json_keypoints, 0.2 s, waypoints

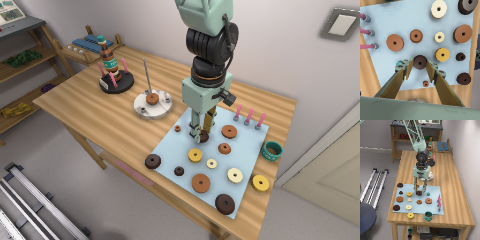R 718 -148 51, 0 0 -100, -97 26 0, 48. Camera 365 -294 567, 53 36 -76, 53 -85 -3
{"arm": {"points": [718.4, -147.7, 171.0, 751.2, -156.5, 50.9, 685.3, -138.7, 51.0]}}

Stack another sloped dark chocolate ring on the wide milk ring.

{"arm": {"points": [719.1, -145.6, 192.0, 750.2, -154.0, 72.0, 687.7, -137.1, 72.0]}}
